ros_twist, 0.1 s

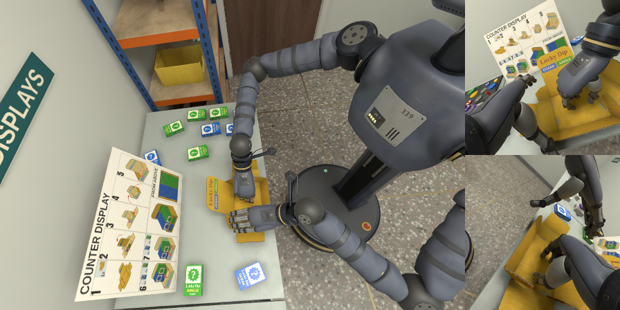R 497 -77 18, -1 -4 -100, 35 94 -4, 21, tips 15 21 124, 15 71 125, 6 43 75, -10 40 66, -21 39 59. L 517 10 73, 9 -28 -96, -96 24 -16, 96, tips 15 36 106, 21 -130 107, 4 -130 109, -12 -130 105, -30 -124 85. Base. Camera 590 194 829, -11 -49 -87, -91 39 -11

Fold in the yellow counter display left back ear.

right_twist: {linear: {x: 0.000, y: 0.000, z: 0.000}, angular: {x: 0.00, y: 0.00, z: 0.00}}
right_gripper: {position: 0.026}
right_thumb: {thumb_x: 0.000, thumb_y: 0.000, thumb_z: 0.000}
right_index: {index_x: 0.000, index_y: 0.000, index_z: 0.000}
right_middle: {middle_x: 0.000, middle_y: 0.000, middle_z: 0.000}
right_ring: {ring_x: 0.000, ring_y: 0.000, ring_z: 0.000}
right_little: {little_x: 0.000, little_y: 0.000, little_z: 0.000}
left_twist: {linear: {x: 0.002, y: -0.018, z: -0.100}, angular: {x: -0.05, y: -0.07, z: 0.09}}
left_gripper: {position: 0.096}
left_thumb: {thumb_x: 0.000, thumb_y: 0.000, thumb_z: 0.000}
left_index: {index_x: 0.000, index_y: 0.000, index_z: 0.000}
left_middle: {middle_x: 0.000, middle_y: 0.000, middle_z: 0.000}
left_ring: {ring_x: 0.000, ring_y: 0.000, ring_z: 0.000}
left_little: {little_x: 0.000, little_y: 0.000, little_z: 0.000}
cmd_vel: {linear: {x: 0.000, y: 0.000}, angular: {z: 0.00}}
